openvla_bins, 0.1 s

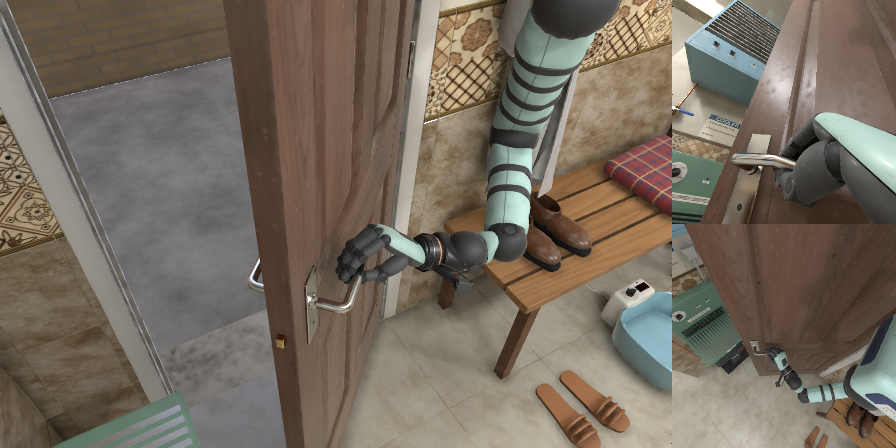R 20 83 839, -83 54 -14, -39 -74 -55, 0, tips 16 45 120, 21 55 125, 5 47 124, -11 47 122, -28 48 110. Base. Camera 1664, 1 -71 -71

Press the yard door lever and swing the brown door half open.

128 128 127 128 128 128 0 128 127 127 128 128 128 128 128 128 128 129 128 128 129 128 128 128 128
